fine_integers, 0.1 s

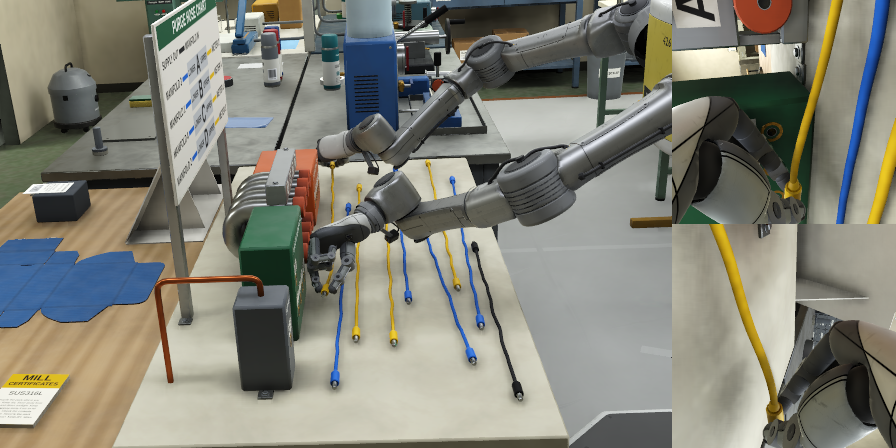R 800 -515 41, 5 -82 -57, 100 2 5, 1, tips 16 38 134, 17 63 135, 7 48 72, -10 44 64. L 792 230 42, 16 81 -57, -99 16 -5, 2, tips 16 -37 134, 17 -62 135, 7 -48 72, -11 -44 64. Base. Camera 703 1627 724, 4 -93 -37, -100 -2 -5
80045,-51532,4128,16270,16224,-8023,87,1647,3812,13446,1722,6271,13515,721,4769,7215,-1038,4370,6375,79220,22966,4192,-15000,17114,7321,163,1632,-3707,13428,1742,-6196,13512,691,-4782,7246,-1061,-4435,6377,0,0,0

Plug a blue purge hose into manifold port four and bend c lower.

80113,-51474,4795,16279,16223,-8047,0,1757,5409,12924,1922,4880,12994,721,4769,6917,-1038,4465,6175,79282,22999,4778,-15024,17103,7355,0,1741,-5154,13005,1932,-4926,13069,691,-4782,6948,-1058,-4489,6179,-2,-11,0
